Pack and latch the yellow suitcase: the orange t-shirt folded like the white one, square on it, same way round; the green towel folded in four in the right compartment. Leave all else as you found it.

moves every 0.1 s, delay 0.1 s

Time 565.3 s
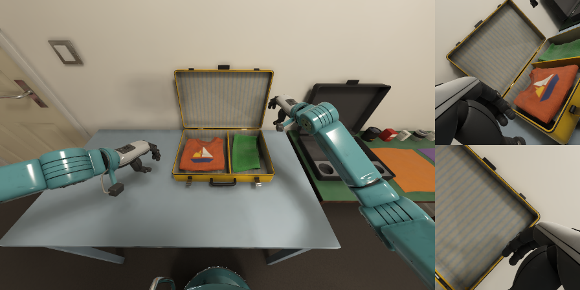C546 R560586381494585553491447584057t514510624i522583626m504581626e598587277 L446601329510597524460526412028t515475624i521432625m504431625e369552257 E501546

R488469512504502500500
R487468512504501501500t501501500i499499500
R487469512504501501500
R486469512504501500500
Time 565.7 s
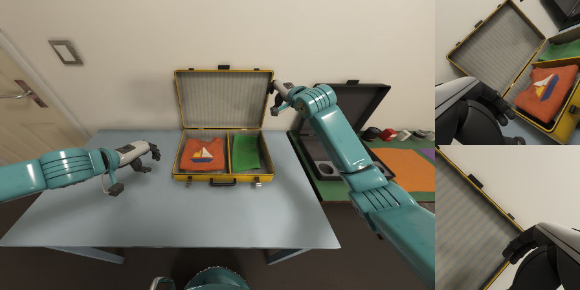C546 R556572386495582558493442581057t515510624i521583626m504582625e592583284 L446601329510597524460526412028t515475624i521432625m504431625e369552257 E501546

R486470512504502500500
R486472512503501500500
R486475511503501500500
R489479509503501500500
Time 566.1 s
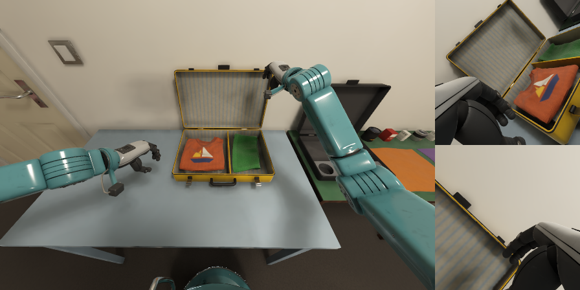C546 R550560392495579562494438578056t515511624i521582625m504582625e586577291 L446601329510597524460526412028t515475624i521432625m504431625e369552257 E501546

R492485506
R495491503
R498496501501500500500
hold
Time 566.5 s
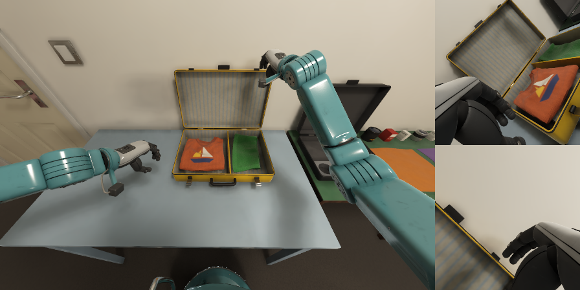C546 R546553395496577564495436577056t515511624i521582625m504582625e582573295 L446601329510597524460526412028t515475624i521432625m504431625e369552257 E501546

hold
hold
R497500502
R494499503
R490498505500501500500
